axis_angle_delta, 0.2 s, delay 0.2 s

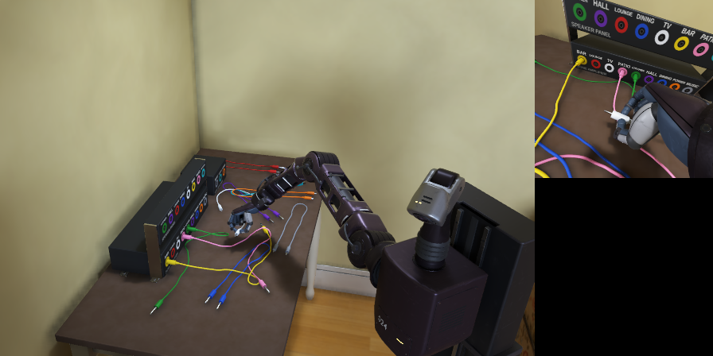R 205 -679 67, 33 29 -90, 66 -75 0, 2, tips 14 28 91, 15 47 92, 5 38 53, -8 36 47, -18 35 43. Base. Camera 746 623 1054, -39 -78 -48, -90 44 1

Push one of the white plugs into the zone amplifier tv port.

position: -0.2 -0.4 -0.1; rotation: 0.74 -0.60 0.31 0.2; gripper: 0.0; thumb: 0.1 0.5 -0.3; index: 0.1 -0.6 -0.3; ring: 0.0 -0.1 0.1; little: 0.0 0.0 0.0
base: 0.8 2.2 0.0
